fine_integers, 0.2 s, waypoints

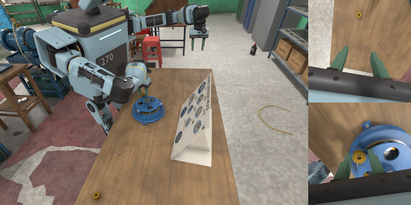R 215 68 86, 0 0 -100, 99 13 0, 38. L 462 375 319, 0 0 -100, -93 -37 0, 50. Base. Camera 773 -692 745, -42 67 -62, 87 49 -6
21505,6797,8628,20735,23592,65,3789,46210,37532,31864,-26037,17576,59,5021,0,0,0

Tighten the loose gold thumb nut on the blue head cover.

21506,6796,8628,14295,27979,65,3789,46207,37535,31880,-26038,17575,51,5021,-3,7,1
